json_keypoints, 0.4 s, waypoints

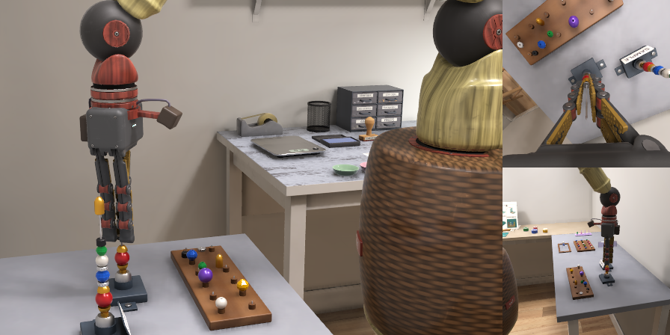R 576 223 107, 0 -1 -100, 13 99 -1, 11. Camera 358 1159 449, 3 -97 -26, -100 -3 1
{"arm": {"points": [576.2, 223.8, 227.3, 573.5, 207.7, 107.4, 577.6, 238.5, 107.2]}}

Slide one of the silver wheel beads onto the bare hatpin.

{"arm": {"points": [576.0, 222.8, 218.4, 572.8, 199.6, 98.5, 578.8, 244.4, 98.3]}}
